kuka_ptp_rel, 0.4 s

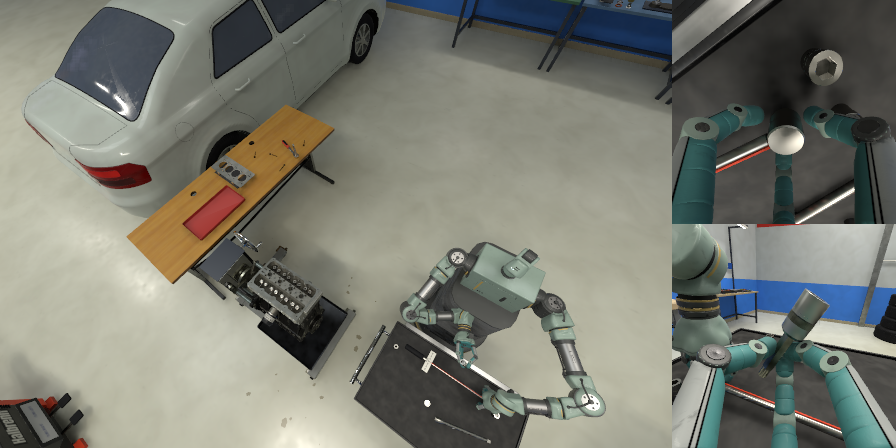R joints 66 15 -109 137 8 -133 -106, 449 40 1000, 93 35 11, 36 -82 -45, 3, tips 0 -16 145, 4 4 146, -5 4 146. L joints 96 39 -109 100 118 -91 -3, 507 219 857, 0 4 -100, 1 100 4, 44, tips 0 30 146, 26 -15 146, -26 -15 146. Torso joints 321. Base. Camera 783 -302 2515, -36 -35 -87, -58 81 -9

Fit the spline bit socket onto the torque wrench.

R: GRIP(40.6)
L: GRIP(31.1)
L: SET_thumb({thumb_x 0.0, thumb_y -5.5, thumb_z 0.0})
L: SET_index({index_x -4.3, index_y 1.6, index_z 0.0})
L: SET_middle({middle_x 2.4, middle_y 1.5, middle_z 0.0})
